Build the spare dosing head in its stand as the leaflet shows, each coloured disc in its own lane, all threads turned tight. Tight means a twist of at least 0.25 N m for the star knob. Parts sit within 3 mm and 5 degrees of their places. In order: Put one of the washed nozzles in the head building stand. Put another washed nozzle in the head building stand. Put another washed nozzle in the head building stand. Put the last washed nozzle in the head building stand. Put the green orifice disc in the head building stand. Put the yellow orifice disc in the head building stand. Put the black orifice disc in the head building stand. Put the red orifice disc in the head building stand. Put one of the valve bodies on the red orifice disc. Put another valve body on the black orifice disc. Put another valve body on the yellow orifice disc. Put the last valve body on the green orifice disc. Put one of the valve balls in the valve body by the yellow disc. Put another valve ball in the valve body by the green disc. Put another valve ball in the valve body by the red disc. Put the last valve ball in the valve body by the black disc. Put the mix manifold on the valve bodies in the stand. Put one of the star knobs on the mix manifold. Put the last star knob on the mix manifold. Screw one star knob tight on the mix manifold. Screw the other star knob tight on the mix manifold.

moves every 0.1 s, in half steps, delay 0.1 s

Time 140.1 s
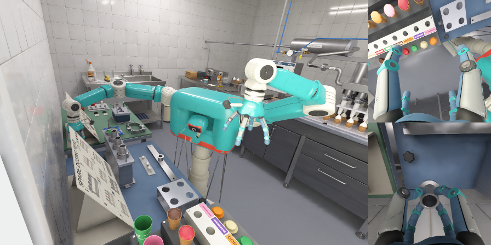C523 R362638483500600500477500403029t500479623i520500623m500522623r478500622e407570538 L562562390500600500417500556126t500573623i573500623m500427623r427500623e629533408

R502458502e501474504 L503460504e499474492
R500456502e501474504 L502458502e497472492
R500456502e500472502 L500458502e497472492
R500456502e501474504 L500458502e496474491
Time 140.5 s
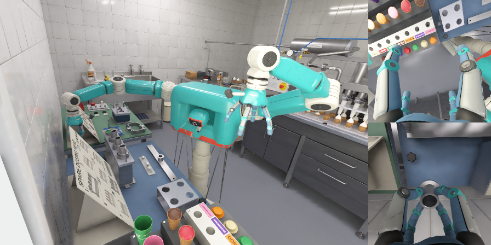C523 R362628483500600500477500403029t500479623i520500623m500522623r478500622e407563539 L562552390500600500417500556126t500573623i573500623m500427623r427500623e628526406

R502456502e500474502 L502456502e496472491
R502452502e500472502 L502454502e496470491
R502450502e500472502 L500454502e494472491
R500456502e500478502 L502458502e494478489
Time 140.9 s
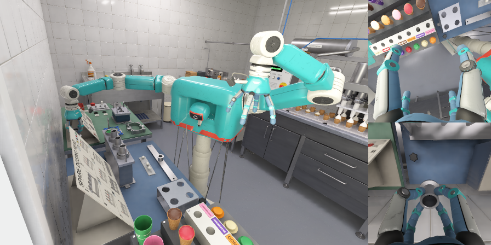C523 R362619483500600500477500403029t500479623i520500623m500522623r478500622e407557539 L562543390500600500417500556126t500573623i573500623m500427623r427500623e627519404

R500466502e502484500 L502468502e496482489
R502478500e502494500 L502480502e496492489
Re502506500 Le497502492
hold
